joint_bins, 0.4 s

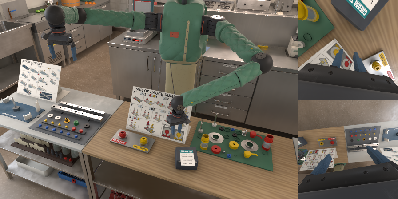R joints 107 56 -93 79 97 -103 23, 863 -517 584, 0 0 -100, 0 -100 0, 110. L joints 85 32 -110 97 81 -67 103, 767 81 122, 1 0 -100, 57 -82 0, 32. Torso joints 777. Base. Camera 1820 171 1044, -81 -20 -55, -24 97 0

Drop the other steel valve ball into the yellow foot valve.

128 128 128 127 128 127 128 255 134 159 125 139 130 129 140 75 126 128 128 128
